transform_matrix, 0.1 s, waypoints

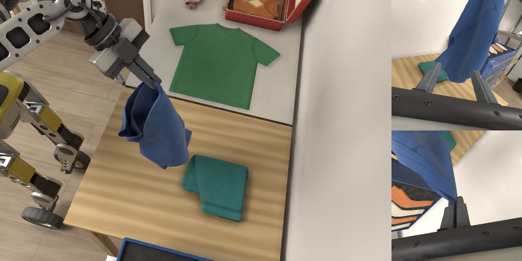R 585 -45 1310, 69 -4 -73, 40 85 33, 3. L 461 122 1089, 73 -67 -14, -67 -74 0, 60. Base. Camera 729 -440 1836, -5 50 -86, 97 23 8
right matrix: -0.605 0.404 0.686 0.585 0.521 0.852 -0.042 -0.045 -0.602 0.332 -0.726 1.310; gripper: 0.003
left matrix: 0.101 -0.671 0.734 0.461 -0.091 -0.741 -0.665 0.122 0.991 0.000 -0.136 1.089; gripper: 0.060
base: 0.000 0.000 0.000

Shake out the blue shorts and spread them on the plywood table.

right matrix: -0.558 0.571 0.602 0.572 0.709 0.706 -0.013 -0.053 -0.432 0.419 -0.799 1.304; gripper: 0.000
left matrix: 0.106 -0.670 0.734 0.461 -0.099 -0.742 -0.663 0.123 0.989 -0.003 -0.145 1.090
